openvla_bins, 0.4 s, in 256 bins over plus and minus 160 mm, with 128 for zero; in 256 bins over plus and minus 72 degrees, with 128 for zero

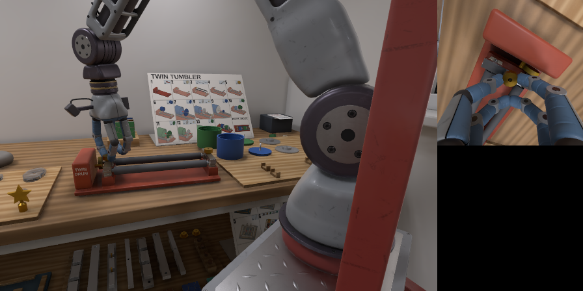R -263 18 663, 2 94 33, -74 -20 64, 17, tips 19 -16 146, 18 17 146, -18 4 141, -18 -6 142. Base. Camera 290, 3 -96 -28

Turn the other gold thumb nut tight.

132 130 120 127 188 145 4 128 128 128 128 129 129 128 129 130 128 126 130 128 128 128
